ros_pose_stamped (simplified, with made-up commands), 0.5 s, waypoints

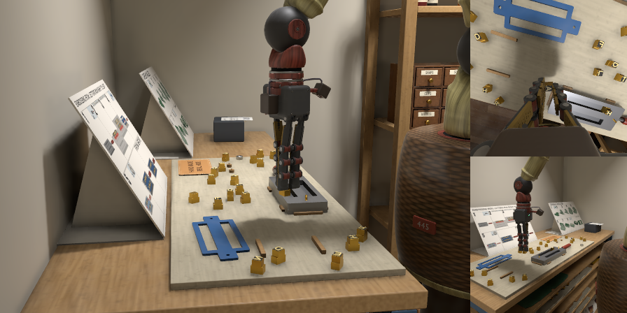R 536 -60 937, 1 1 -100, -4 -100 -1, 14. Base. Camera 1088 714 1197, -48 -85 -22, -87 50 -1
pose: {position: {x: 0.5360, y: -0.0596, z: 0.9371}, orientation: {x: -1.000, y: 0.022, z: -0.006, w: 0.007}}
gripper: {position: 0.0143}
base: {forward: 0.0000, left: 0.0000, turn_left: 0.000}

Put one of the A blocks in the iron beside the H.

pose: {position: {x: 0.4568, y: -0.1730, z: 0.9349}, orientation: {x: -0.894, y: -0.448, z: 0.000, w: 0.000}}
gripper: {position: 0.0099}
base: {forward: 0.0006, left: 0.0002, turn_left: 0.000}
